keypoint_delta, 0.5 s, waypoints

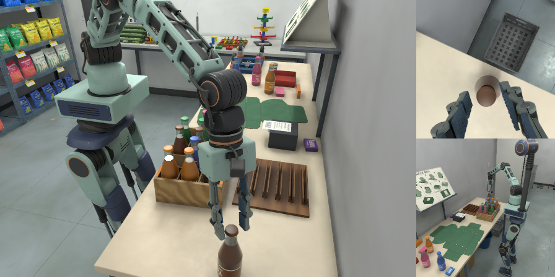R 48 465 429, 9 98 -19, -90 0 -43, 45. Base. Camera 655, 0 52 86, 100 0 0

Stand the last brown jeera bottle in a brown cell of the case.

R500516500472500487529501514
